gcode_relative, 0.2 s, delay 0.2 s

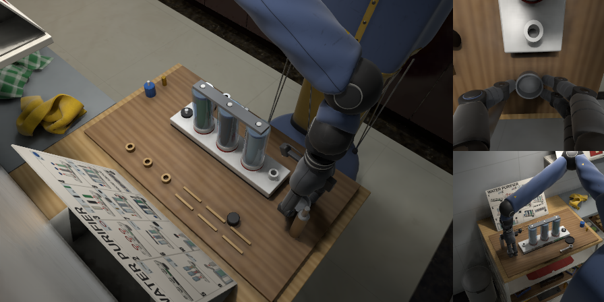R 654 170 38, -1 0 -100, -99 17 1, 47, tips 0 -35 177, 15 34 178, -15 34 178. Camera 1069 230 760, -48 -32 -82, -60 80 4

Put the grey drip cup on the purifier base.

G91 G1 X-0.1 Y-1.7 Z39.7 A0.1 B0.1 C-0.5 S30.7
M100 (thumb) 0.0 1.1 -0.5
M100 (index) 0.0 -1.4 -0.2
